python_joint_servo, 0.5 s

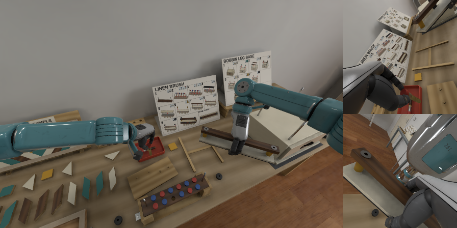R joints 87 31 -94 64 116 -103 -127, 460 -226 970, -1 -1 -100, -95 32 0, 50, tips 16 14 124, 21 79 126, 5 80 125. L joints 75 47 -90 123 37 -62 60, 451 115 961, 4 -1 -100, -90 44 -5, 6, tips 15 -33 124, 15 -62 125, 6 -44 63. Torso joints 362. Base. Camera 134 5 1424, 74 4 -67, 5 -100 0
right.servo_j([1.510, 0.538, -1.648, 1.114, 2.028, -1.790, -2.219])
right.gripper.move(0.050)
right.move_thumb(0.016, 0.014, 0.124)
right.move_index(0.021, 0.079, 0.126)
right.move_middle(0.005, 0.080, 0.125)
left.servo_j([1.312, 0.817, -1.573, 2.140, 0.640, -1.084, 1.052])
left.gripper.move(0.006)
left.move_thumb(0.015, -0.033, 0.124)
left.move_index(0.015, -0.062, 0.125)
left.move_middle(0.006, -0.044, 0.063)
torso.move(0.362)
base.move(0.000, 0.000, 0.000)

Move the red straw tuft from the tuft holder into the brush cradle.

right.servo_j([1.504, 0.504, -1.628, 1.077, 2.048, -1.760, -2.144])
right.gripper.move(0.036)
right.move_thumb(0.018, 0.038, 0.120)
right.move_index(0.020, 0.065, 0.123)
right.move_middle(0.004, 0.073, 0.124)
left.servo_j([1.320, 0.622, -1.622, 2.228, 0.651, -1.100, 0.966])
left.gripper.move(0.000)
left.move_thumb(0.016, -0.041, 0.122)
left.move_index(0.016, -0.054, 0.123)
left.move_middle(0.006, -0.045, 0.063)
